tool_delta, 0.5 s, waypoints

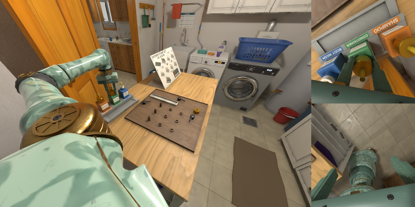R 355 230 23, 0 100 0, 57 0 -82, 110. L -283 367 569, -1 100 0, -97 -1 -25, 35. Base. Head 55 39. Camera 491, 0 63 78, 100 0 0

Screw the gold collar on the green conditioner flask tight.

R500500500 L500499502500500586494 B500500500
